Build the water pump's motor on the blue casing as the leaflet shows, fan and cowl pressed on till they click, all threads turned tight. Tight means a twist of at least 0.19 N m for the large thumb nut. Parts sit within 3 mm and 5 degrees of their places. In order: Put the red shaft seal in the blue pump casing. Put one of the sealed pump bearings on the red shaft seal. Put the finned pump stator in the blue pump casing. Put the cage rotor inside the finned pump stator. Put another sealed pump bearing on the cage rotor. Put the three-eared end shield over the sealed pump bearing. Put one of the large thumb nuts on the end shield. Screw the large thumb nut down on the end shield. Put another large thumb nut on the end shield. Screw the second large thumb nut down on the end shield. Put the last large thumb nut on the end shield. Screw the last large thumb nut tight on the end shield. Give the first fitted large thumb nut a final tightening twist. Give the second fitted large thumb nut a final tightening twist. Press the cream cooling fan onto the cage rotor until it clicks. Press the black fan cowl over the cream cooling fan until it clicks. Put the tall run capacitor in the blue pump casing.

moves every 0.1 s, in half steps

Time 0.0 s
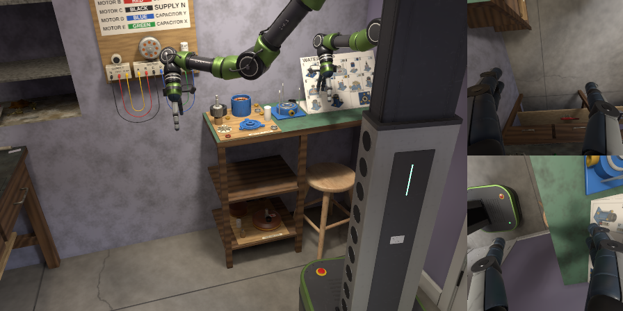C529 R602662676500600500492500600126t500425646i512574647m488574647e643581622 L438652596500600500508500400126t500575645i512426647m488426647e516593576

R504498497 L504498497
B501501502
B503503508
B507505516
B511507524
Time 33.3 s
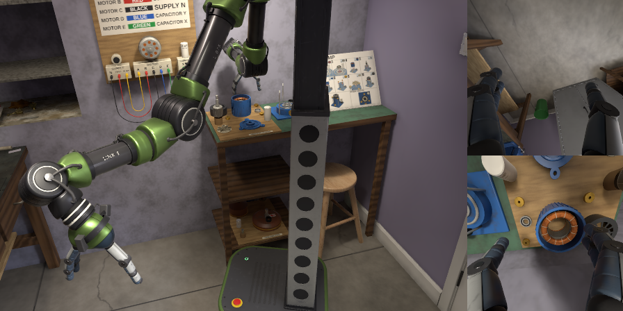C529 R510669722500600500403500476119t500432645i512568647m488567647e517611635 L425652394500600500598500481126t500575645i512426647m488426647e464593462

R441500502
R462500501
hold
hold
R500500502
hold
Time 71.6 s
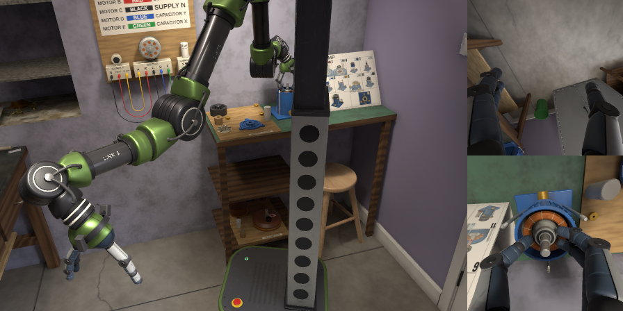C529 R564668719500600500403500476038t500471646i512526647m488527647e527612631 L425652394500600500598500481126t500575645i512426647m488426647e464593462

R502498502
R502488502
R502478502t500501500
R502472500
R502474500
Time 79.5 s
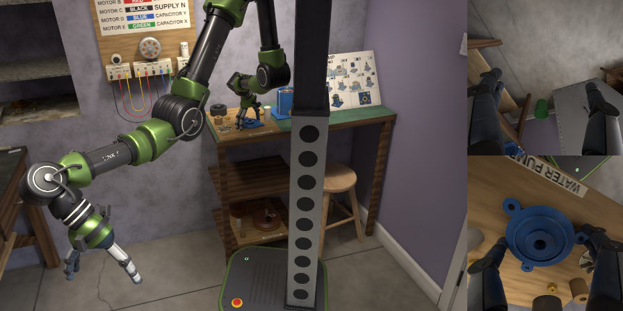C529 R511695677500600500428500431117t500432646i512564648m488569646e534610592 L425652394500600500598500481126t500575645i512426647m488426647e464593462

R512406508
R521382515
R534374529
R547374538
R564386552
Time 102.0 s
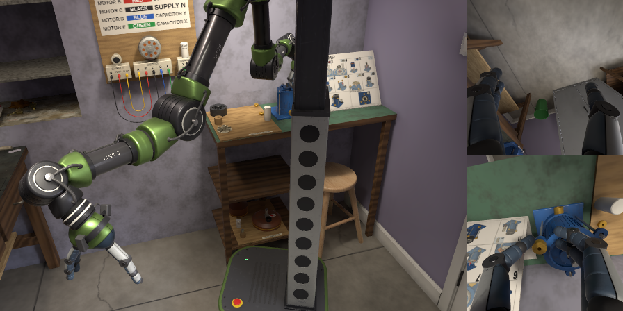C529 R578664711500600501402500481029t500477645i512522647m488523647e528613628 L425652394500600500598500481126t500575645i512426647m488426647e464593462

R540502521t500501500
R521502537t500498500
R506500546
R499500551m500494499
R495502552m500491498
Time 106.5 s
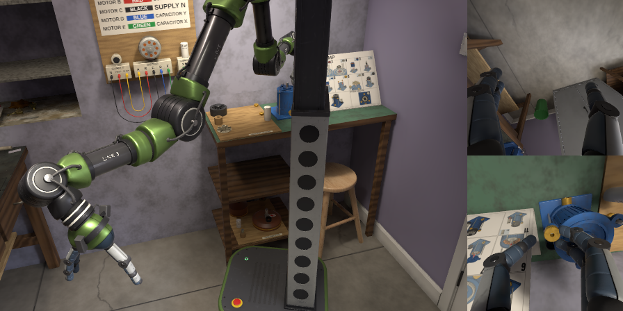C529 R581664719500600500402500481032t500477645i512529648m488523647e531611636 L425652393500600500598500481126t500575645i512426647m488426647e464593462

R457500499i500492498m500499499
R461502476i500492498m500501500
R478500469i500497499
R494500467i500500499m500502501
R500502465i500501500m500504501
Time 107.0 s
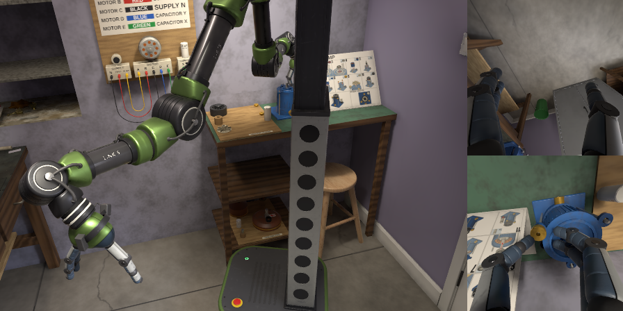C529 R576663717500600501402500481031t500473646i512521646m488520646e529612632 L425652394500600500598500481126t500575645i512426647m488426647e464593462

R501502461
R501502461t500507499
R523502471t500508499
R549502487t500509499
R550500509t500505499
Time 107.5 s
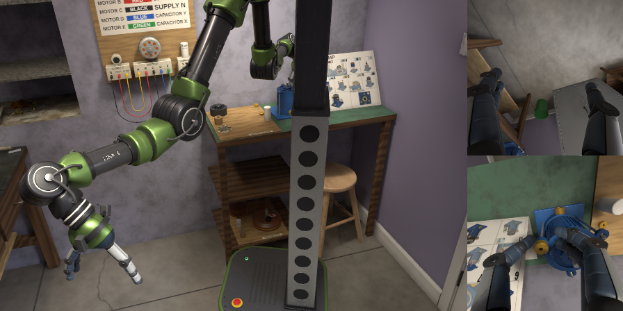C529 R579664710500600501402500481028t500477646i512522646m488523647e528612628 L425652394500600500598500481126t500575645i512426647m488426647e464593462

R534500529t500500499
R512502543t500498500m500499500
R501500551
R497502551m500492499
R492500548m500491498
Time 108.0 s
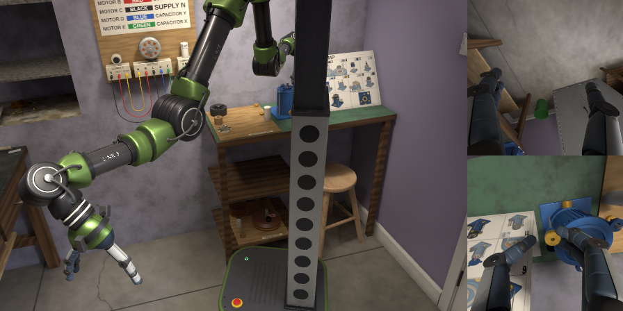C529 R581664717500600500402500481032t500477645i512527647m488526647e531611635 L425652393500600500598500481126t500575645i512426647m488426647e464593462

R476500527t500499500
R457500499i500492499m500499500
R462502478i500492499m500501500
R478500469i500497499
R494500467i500499500
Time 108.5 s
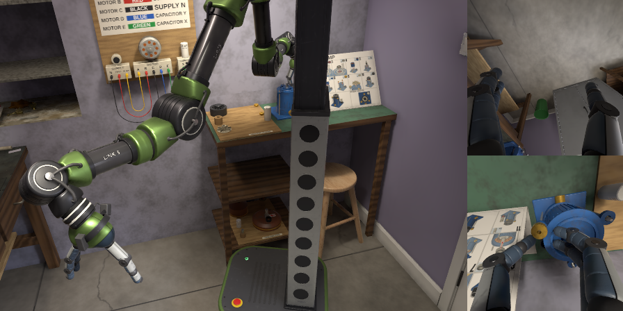C529 R576664718500600500402500481028t500475645i512521646m488520646e529612633 L425652394500600500598500481126t500575645i512426647m488426647e464593462

R500500465i500501500m500504501
R499502462t500504500
R501502461t500507499
R523502471t500508498m500501500
R548502485t500509498m500499500
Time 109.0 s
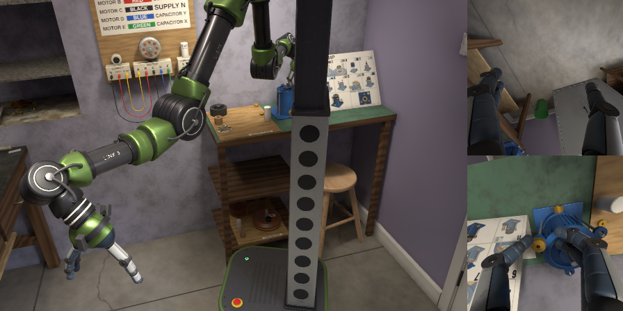C529 R577664711500600500402500481031t500475646i512522646m488523647e528613628 L425652394500600500598500481126t500575645i512426647m488426647e464593462

R550500509t500505499m500499500
R531502527t500500501
R502502534t500498501
R481502530
R479502520t500498500m500494499
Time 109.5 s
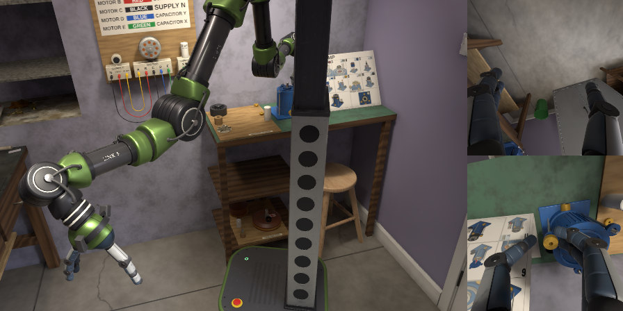C529 R581664714500600500402500481030t500477646i512522646m488526648e530612632 L425652394500600500598500481126t500575645i512426647m488426647e464593462

R486502511m500494499
R494500503m500498499
Rm500500499
Rm500501500
hold
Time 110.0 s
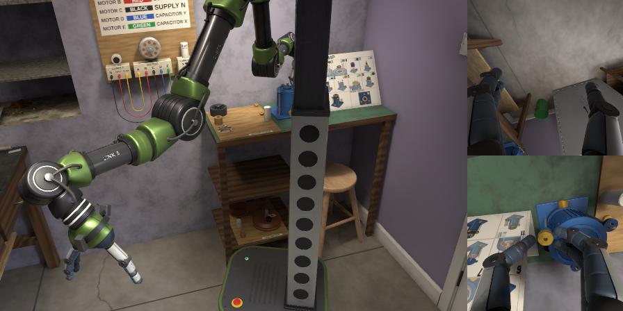C529 R579664715500600500402500481029t500476646i512522646m488522646e530612632 L425652394500600500598500481126t500575645i512426647m488426647e464593462

R507500505
R519500515
R523500526
R515500538
R495500531
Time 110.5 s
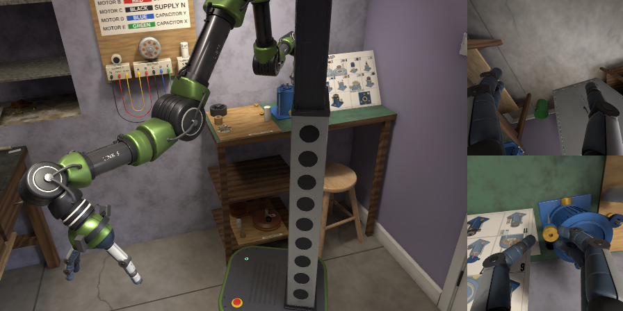C529 R581664718500600500402500481032t500476646i512528647m488522647e531611636 L425652394500600500598500481126t500575645i512426647m488426647e464593462

R469500510i500493499
R459502487i500492499
R469502473
R486500468i500499500
R498502466i500501500
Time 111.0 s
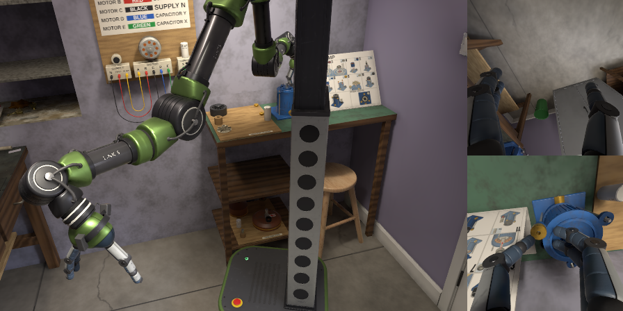C529 R576663717500600501402500481029t500474646i512521647m488519646e529612633 L425652394500600500598500481126t500575645i512426647m488426647e464593462

R501502461t500503499m500504501
R499502460
R510502466t500508498m500501500
R537502479t500509498
R553502499t500508499
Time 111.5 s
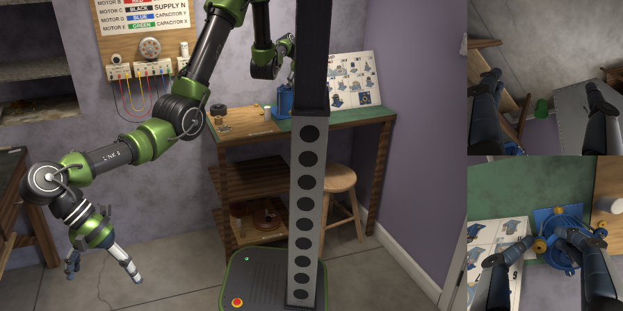C529 R577664711500600500402500481029t500476645i512522647m488523647e528613628 L425652394500600500598500481126t500575645i512426647m488426647e464593462

R542500519t500502500
R523502537t500498501
R506500546
R499500551m500494499
R497502551m500491499
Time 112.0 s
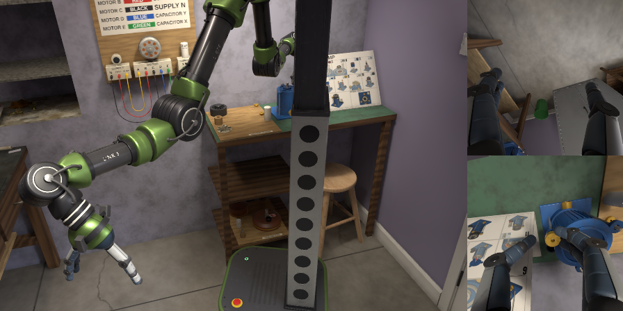C529 R582664716500600500402500481032t500477646i512525647m488528647e531611634 L425652394500600500598500481126t500575645i512426647m488426647e464593462

R485500541m500491499
R466500514i500493499m500497500
R457500487i500491498m500501500
R468502471
R486500468i500499500
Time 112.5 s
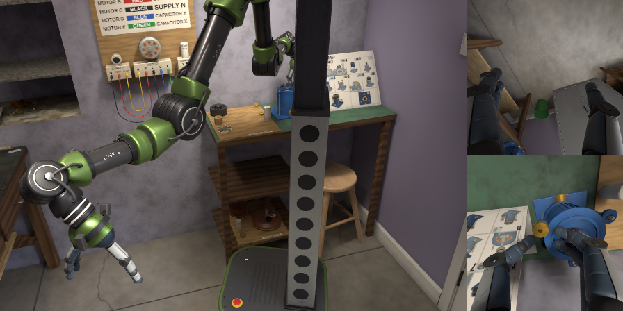C529 R576664718500600500402500481027t500477646i512522646m488520646e530611634 L425652394500600500598500481126t500575645i512426647m488426647e464593462

R498500466
R502502463m500503500
R499502460
R510502466t500507498m500501500
R537502477t500508498
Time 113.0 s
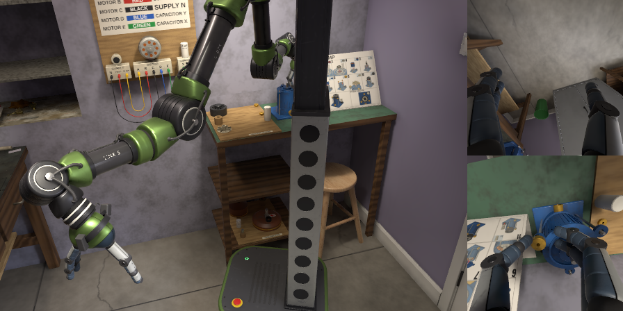C529 R576664712500600500402500481033t500472646i512522647m488523646e528612628 L425652394500600500598500481126t500575645i512426647m488426647e464593462

R551502499t500508498
R542500521t500502500
R523502537t500499500
R506500546m500498500
R499500551m500494499
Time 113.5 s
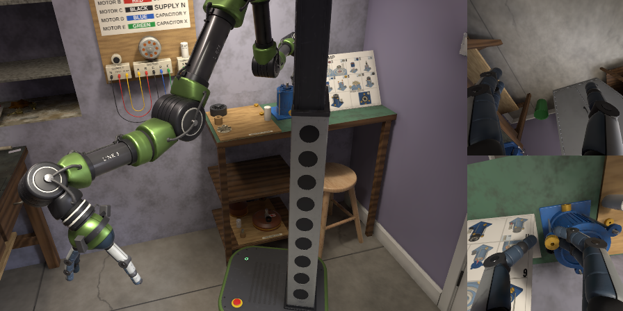C529 R582664714500600500402500481031t500478645i512522647m488529648e530612633 L425652393500600500598500481126t500575645i512426647m488426647e464593462

R495502552m500491499
R485500541m500491498
R466500514i500493498m500497499
R457500487i500491498m500501500
R468502471
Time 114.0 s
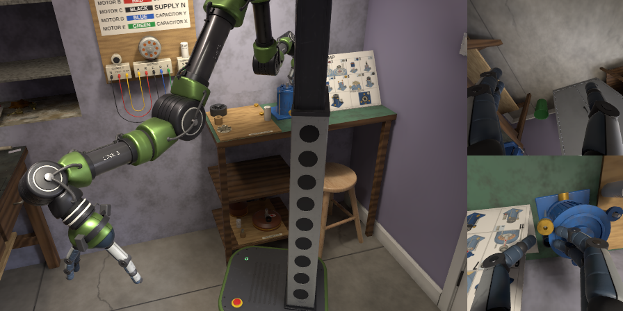C529 R577664720500600500402500481028t500477645i512523647m488521646e530611635 L425652394500600500598500481126t500575645i512426647m488426647e464593462

R486500466i500499500
R498500466
R501502461t500501500m500504501
R499504460t500504500i500501500
R504504475t500506499m500501500
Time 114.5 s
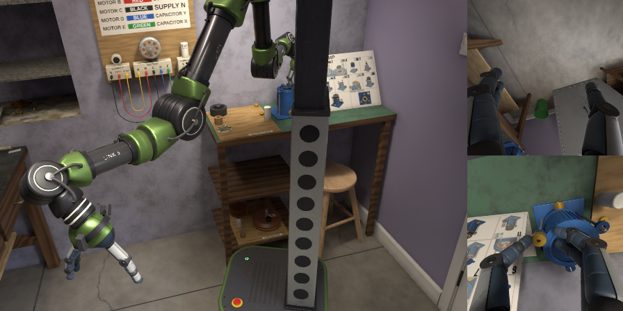C529 R576663713500600501402500481034t500471646i512522646m488523647e528612629 L425652394500600500598500481126t500575645i512426647m488426647e464593462

R515504505t500508499
R521502529m500499500
R519502529t500506499
Rt500504499
hold
